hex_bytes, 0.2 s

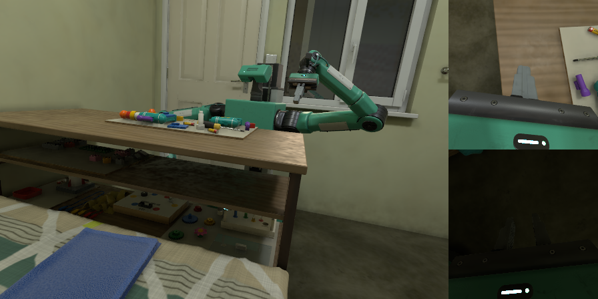R -333 694 1461, -16 94 -30, -89 -1 46, 30. L 284 7 971, -33 77 -54, -85 0 53, 0. Camera 921, 2 23 97, 100 -8 0

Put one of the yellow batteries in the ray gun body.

87261D8CA7E17FC85CBAB801801801800800800FFF
